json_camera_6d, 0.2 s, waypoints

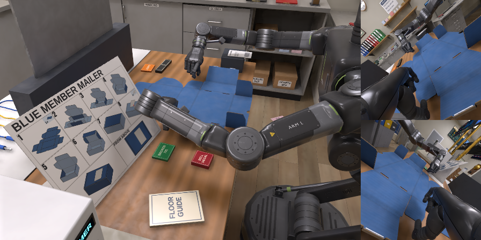R 73 -196 1297, -7 92 39, -30 36 -89, 30, tips 16 16 107, 16 78 107, 6 43 74, -10 40 67, -22 39 60. L -32 3 1029, 7 65 76, -30 74 -60, 30, tips 16 -16 107, 16 -79 107, 6 -43 74, -10 -40 66, -21 -39 60. Base. Camera 637, 0 -81 -59
{"right": {"position": [0.073, -0.196, 1.297], "rotation": [0.952, 0.180, -0.245, -0.296, 0.356, -0.886], "gripper": 0.030, "thumb": [0.016, 0.016, 0.107], "index": [0.016, 0.078, 0.107], "middle": [0.006, 0.043, 0.074], "ring": [-0.010, 0.040, 0.067], "little": [-0.022, 0.039, 0.060]}, "left": {"position": [-0.032, 0.003, 1.029], "rotation": [0.953, 0.182, -0.243, -0.295, 0.741, -0.603], "gripper": 0.030, "thumb": [0.016, -0.016, 0.107], "index": [0.016, -0.079, 0.107], "middle": [0.006, -0.043, 0.074], "ring": [-0.010, -0.040, 0.066], "little": [-0.021, -0.039, 0.060]}, "base": [0.000, 0.000, 0.000]}

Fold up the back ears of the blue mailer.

{"right": {"position": [0.072, -0.182, 1.304], "rotation": [0.952, 0.179, -0.246, -0.296, 0.356, -0.886], "gripper": 0.029, "thumb": [0.016, 0.016, 0.107], "index": [0.016, 0.079, 0.107], "middle": [0.006, 0.043, 0.074], "ring": [-0.010, 0.040, 0.067], "little": [-0.022, 0.039, 0.060]}, "left": {"position": [-0.032, 0.013, 1.040], "rotation": [0.953, 0.180, -0.244, -0.295, 0.741, -0.603], "gripper": 0.030, "thumb": [0.016, -0.016, 0.107], "index": [0.016, -0.079, 0.107], "middle": [0.006, -0.043, 0.074], "ring": [-0.010, -0.040, 0.067], "little": [-0.021, -0.039, 0.060]}, "base": [0.000, 0.000, 0.000]}
